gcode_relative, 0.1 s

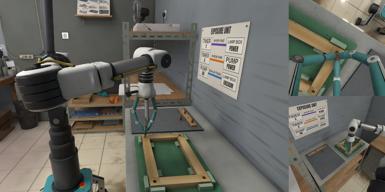R 411 -408 949, 0 0 -100, 16 99 0, 5, tips 0 -9 199, 8 4 199, -8 5 199. Base. Camera 229 -1053 1307, 25 92 -30, 96 -26 1

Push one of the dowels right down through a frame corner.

G91 G1 X-0.3 Y1.2 Z-2.4 A0.0 B0.0 C0.0 S0.0
